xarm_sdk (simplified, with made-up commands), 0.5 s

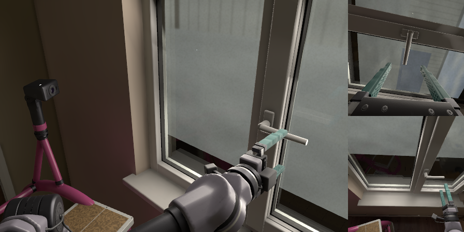R 785 166 1419, 29 96 0, -8 3 100, 80. Camera 831 -421 1755, -43 80 -41, 88 47 -1
arm.set_servo_cartesian([785.0, 165.8, 1419.4, 90.0, 5.0, 162.9])
arm.set_gripper_position(850)

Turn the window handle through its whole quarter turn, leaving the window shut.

arm.set_servo_cartesian([783.8, 161.6, 1419.4, 90.0, 5.0, 163.0])
